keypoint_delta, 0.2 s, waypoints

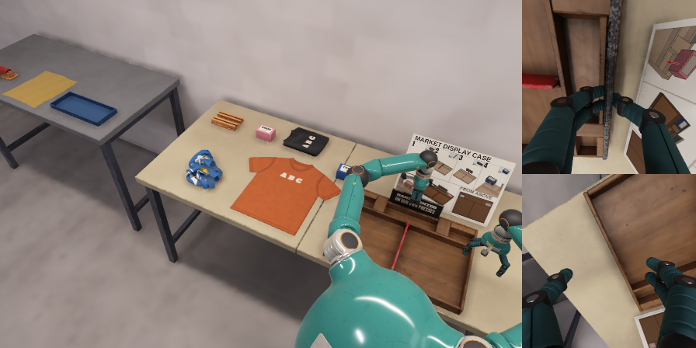R 784 1206 752, 0 100 -1, -63 1 78, 105, tips 0 -62 146, 12 60 147, -12 61 146. L 664 1276 1109, 7 100 -3, 47 -1 88, 3, tips 0 9 145, 12 -11 146, -12 -11 146. Base. Camera 2176, -1 71 71, 100 1 0

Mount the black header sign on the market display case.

R500500500503500497498500504t500500500i500500500m500500500 L500501500502501504498501496t500502500i500498500m500498500 B500500500
